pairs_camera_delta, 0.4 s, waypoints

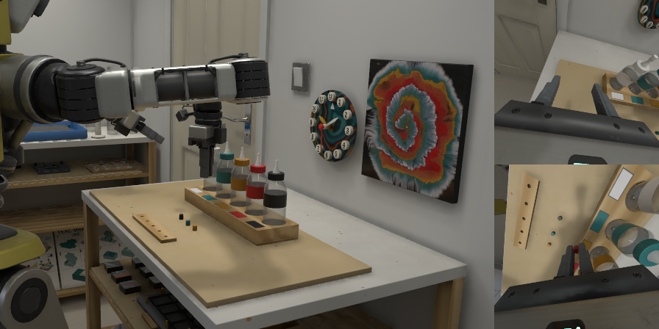R -101 19 1390, -5 98 21, 39 -18 91, 10. L -267 -80 1626, 70 49 52, 50 19 -85, 61. Base. Camera 448, 3 -98 -21

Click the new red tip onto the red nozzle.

R: position x=+70 y=-54 z=-37 rotation rx=-0.1 ry=+0.1 rz=-0.1 grip=-10 | L: position x=+0 y=+0 z=+0 | base forward=+0 left=+0 turn_left=+0.0
